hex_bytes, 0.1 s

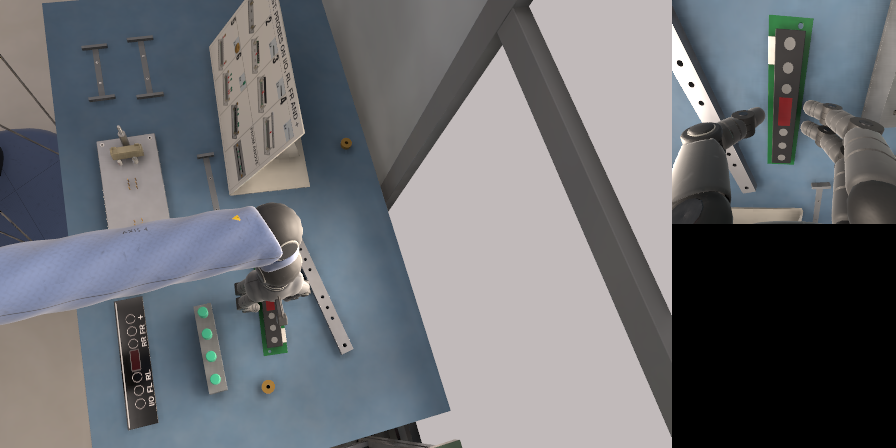R 37 1116 244, -1 100 0, -99 -1 -16, 49, tips 0 -37 177, 15 35 178, -15 35 178. Base. Camera 2002, 15 93 35, 99 -16 0

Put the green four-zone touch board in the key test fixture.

805804825800800800ACC800800800800800800800800800800800800
